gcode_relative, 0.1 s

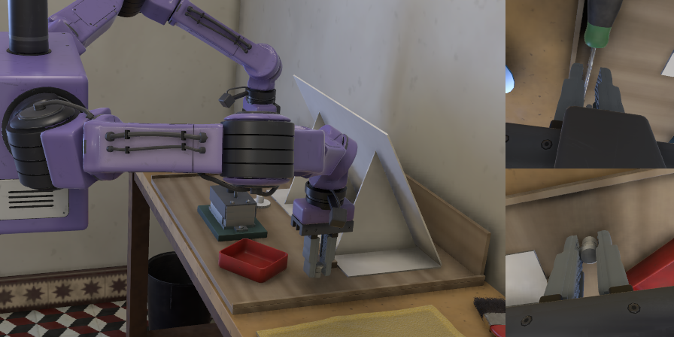R 519 -146 862, 0 0 -100, -100 -7 0, 18. L 556 379 890, 0 0 -100, 7 -100 0, 15. Base. Camera 29 -1315 1486, 28 90 -34, 96 -27 7

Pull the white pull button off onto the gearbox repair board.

T1 G91 G1 X0.0 Y-0.1 Z-2.4 A0.0 B0.0 C0.0 S0.0
T2 G91 G1 X0.3 Y-0.9 Z-6.9
